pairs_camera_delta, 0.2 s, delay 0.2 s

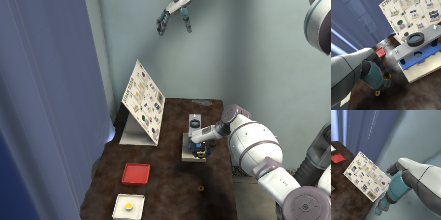R 49 -390 1398, 2 81 59, -99 11 -12, 119, tips 21 -14 152, 30 130 154, 6 130 155. L 150 188 1211, 0 81 59, 100 5 -7, 9, tips 21 -37 153, 23 -77 155, 9 -55 79. Base. Camera 976, -2 -81 -59

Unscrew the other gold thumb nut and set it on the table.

R: position x=+0 y=-1 z=-1 | L: position x=+4 y=+65 z=+30 rotation rx=+0.2 ry=-0.1 rz=+0.1 grip=-9 thumb thumb_x=+1 thumb_y=-12 thumb_z=-3 index index_x=+2 index_y=+13 index_z=-4 middle middle_x=+0 middle_y=+0 middle_z=+0 | base forward=+0 left=+0 turn_left=+0.0
